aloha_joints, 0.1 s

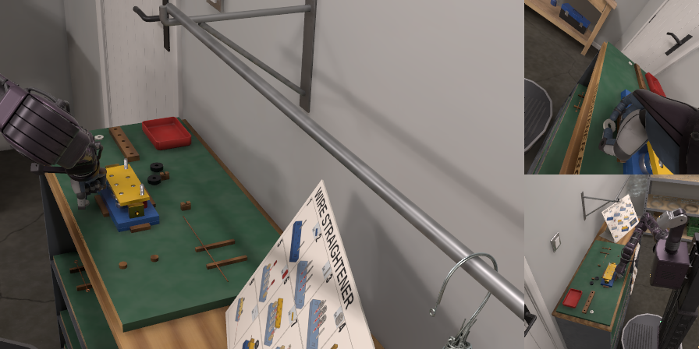R joints 74 72 -119 130 47 -25 9, 309 -160 33, 0 0 -100, 43 90 0, 7, tips 15 24 90, 15 52 91, 5 37 56, -8 34 50, -18 33 45. Torso joints 673. Base. Camera -47 -1505 841, 44 76 -47, 87 -48 3
[1.285, 1.263, -2.083, 2.274, 0.822, -0.428, 0.158, 0.09, 0.015, 0.024, 0.090, 0.015, 0.052, 0.091, 0.005, 0.037, 0.056, -0.008, 0.034, 0.050, -0.018, 0.033, 0.045, 0.673, 0.000, 0.000, 0.000]

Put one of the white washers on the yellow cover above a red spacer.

[1.371, 1.235, -1.998, 2.314, 0.903, -0.548, 0.266, 0.00, 0.015, 0.028, 0.089, 0.016, 0.048, 0.090, 0.005, 0.037, 0.055, -0.008, 0.034, 0.050, -0.017, 0.033, 0.045, 0.673, 0.000, 0.000, 0.000]
